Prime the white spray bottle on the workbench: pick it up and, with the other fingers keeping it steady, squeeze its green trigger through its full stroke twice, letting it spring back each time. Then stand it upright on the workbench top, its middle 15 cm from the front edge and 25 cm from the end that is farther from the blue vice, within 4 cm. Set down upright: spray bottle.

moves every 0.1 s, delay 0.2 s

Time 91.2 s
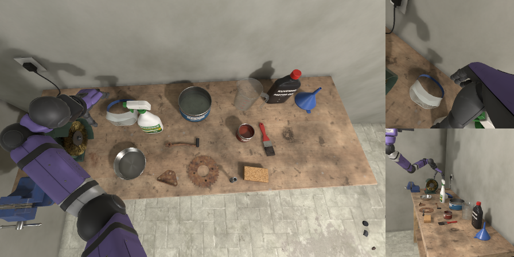C568 R411640323500600500494500600093t515490622i521603619m504605623r487605619l472601598e449607237

hold
R503497501502498500500
R508492502505496500500
R514488504508493500500
R518484505510490501500
R524480505513489499500
R528476504514489497500
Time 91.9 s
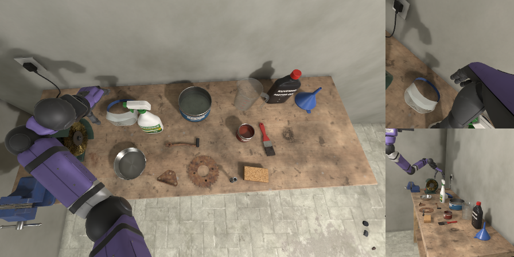C568 R414636325500600508487492599093t515490622i521603619m504605623r487605619l472601598e451611236

R529475503515488496500
R531474503515488494500
R532475501515489492500
R531473501514490491500
R531475501513490490500
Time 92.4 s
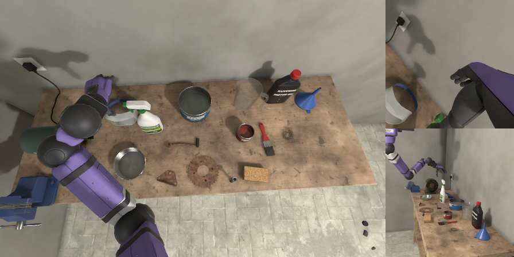C568 R429623327503595532466470589093t515490622i521603619m504605623r487605619l472602598e463623232

R530476501513490489500
R529478500513490488500
R528479498512491487500
R525481497511492486500
R522483497510492485500
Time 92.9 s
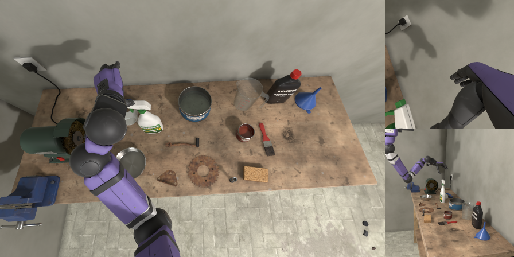C568 R445610329512583555444460573093t515490622i521603619m504605623r487605619l472602598e474629229

R520487496509492484500
R517490496509493484500
R513496494509493484500
R510501493509493484500
R506507492510493484500
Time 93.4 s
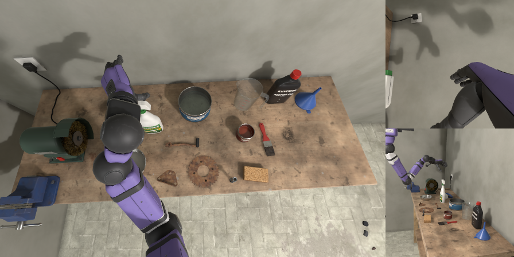C568 R455602327524567570425467557093t515490622i521603619m504605623r487605619l472602598e480633226

R502512492510494484500
R499518491510494484500
R494523490511493485500
R492531488512491486500
R489536487512490488500
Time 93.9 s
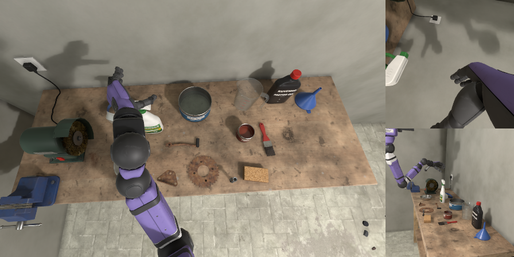C568 R458607324531546583412482543093t515490622i521603619m504605623r487605619l472602598e489639215

R487540486513489490500
R485542485513487491500
R484546483512486492500
R483547482512486493500
R484545481512486495500
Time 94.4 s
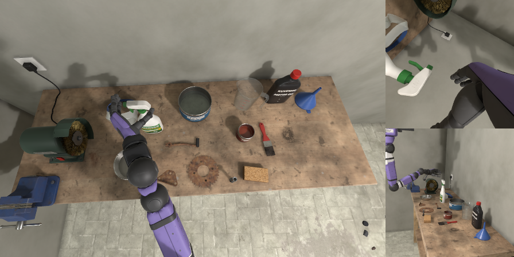C568 R451626317521521596403493522093t515490622i521603619m504605623r487605619l472602598e499645195

R486540482511487496500
R489532486508489497500
R491523489506492498500
R495514494503495499500
R498506497
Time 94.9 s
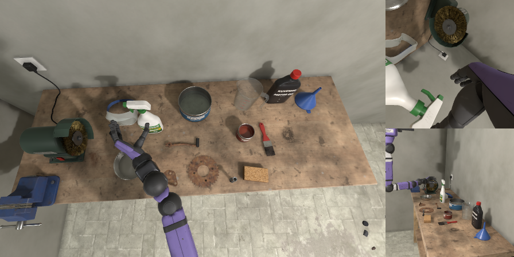C568 R443645309500502600400499500093t515490622i521603619m504605623r487605619l472602598e504645183

hold
hold
R501501501
R504505505
R507510510501501499500
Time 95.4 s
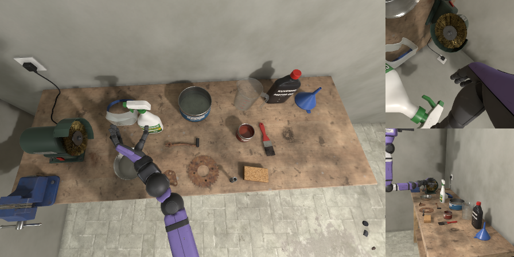C568 R442648307497500600400500497093t515490622i521603619m504605623r487605619l472602598e505645182

R509512517
R508511522
R506507526
R502504528
R500501528
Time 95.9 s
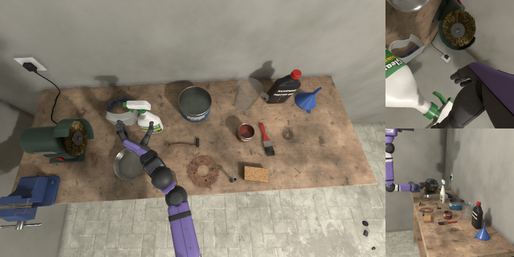C568 R446652315498499600400501498093t515490622i521603619m504605623r487605619l472602598e503645187

R500500528
R500500524
R500500520
R500500514
R500501510
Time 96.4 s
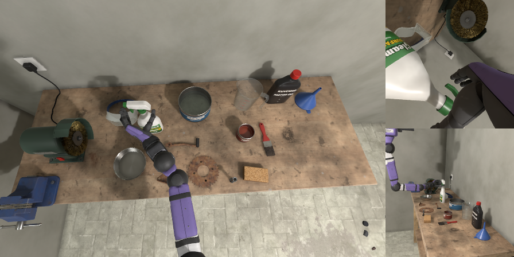C568 R446653328498499600400501498093t515490622i521603619m504605623r487605619l472602598e500644200

R500500505
R500500502
hold
hold
Rt500505500i500496501m500495500r500495500l500497502
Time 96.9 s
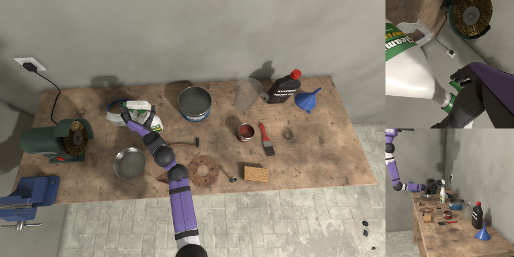C568 R446653332498500600400501498093t515490622i521603619m504605623r487605619l472602598e500643204

hold
Rt500505500i500497501m500495500r500496500l500497502
Rt500504500m500495500r500496500l501500500
Rt500505500m500495500r500496500l500501500
Rt500504500i500497501m500495500r500496500
Rt500505500i500496501m500495500r500496500
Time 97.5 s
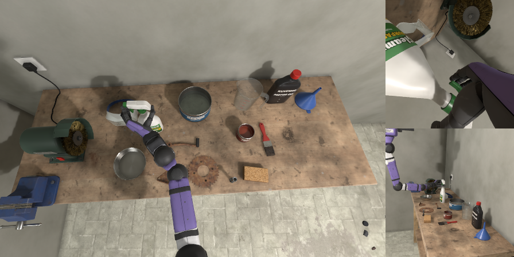C568 R446653332498499600400501498086t515497622i521600620m504598623r488598620l472599600e500643204

Rt500504500i500496501m500495500r500496500
Rt500504500i500497501m500495500r500496500
Rt500503500m500495500r500496500
Rt500503500i500498501m500495500r500496500
Rt500503500i500496501m500495500r500496500
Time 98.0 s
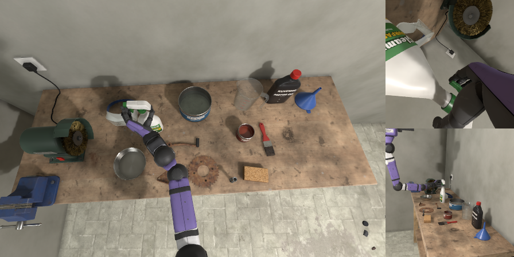C568 R446653332498499600400501498074t515503622i521595622m504590623r488592620l472600599e500643204

Ri500495501m500495500r500496500
Rt500502500i500495501m500501500r500496500
Rt500499500i500499500m500500499r500495500
Rt500502500i500498500m500499500
Rt500507500i500496501m500496500
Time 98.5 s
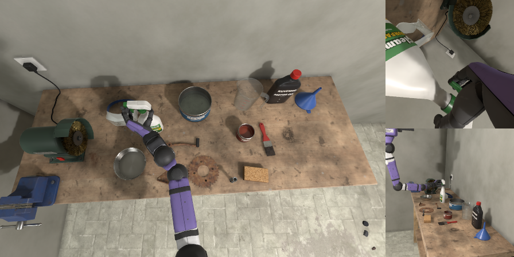C568 R446653332498499600400501498066t515507622i521590623m504586623r488586620l472600599e500643204

Rt500510500i500494501m500496500
hold
Rt500507499i500494500m500495499r500497500
hold
Rt500506499i500494500m500495500
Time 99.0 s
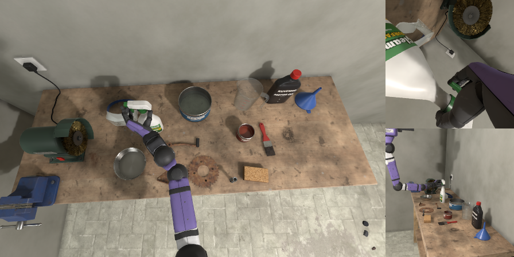C568 R446653332498499600400500498056t515514622i521587623m504584623r488583620l472600599e500643204

Rt500507499m500494500r500497500
Rt500508499i500495500
Rm500494499r500498500
Rt501509499
Ri500496500m500494499
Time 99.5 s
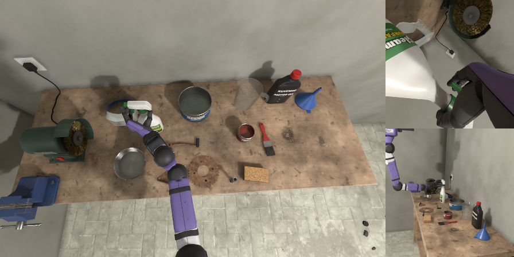C568 R446653332498499600400501498052t515515622i521583623m504581623r488580620l472600599e500643204

Rt501509499
R500498500t501507499i500497500
R500493500t500506499i500498500
R500484500t500505499m500495500
R500474500t498506499i499498500m500496500r500498500
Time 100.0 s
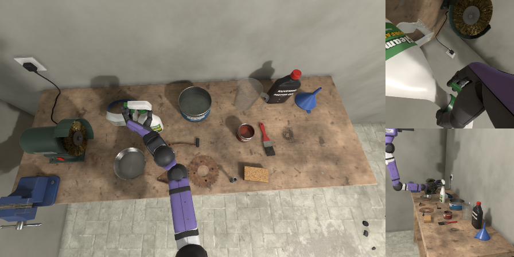C568 R446653332498500600400501498052t516515622i521582623m504581623r488580620l472600599e500643204

R502463501i499496500m500499500
R506453500500501500500t494505499r499499500
R516451501500503500500
R528455502500504500500r500499500
R541465504500506500500t494505499i500497500m501499500
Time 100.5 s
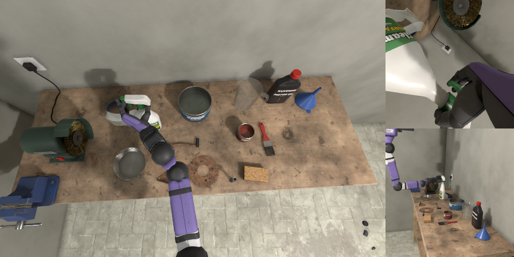C568 R448637332499500600400500499051t518515622i521583623m504578623r488578620l472600599e500643204

R549473506500508500500
R553482507500508499500
R555489508500509499500
R556493508500509500500
R555497507500509500500
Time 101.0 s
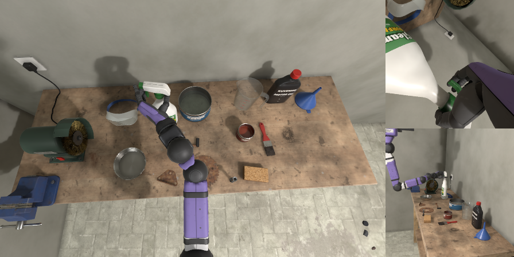C568 R471623334511500599401501511051t517514622i521583623m505578623r488578620l472600599e503643204

R556497507500509500500
R557499507500509500500
R557498506500509500500
R556499506499509499500
R556498505499509499500
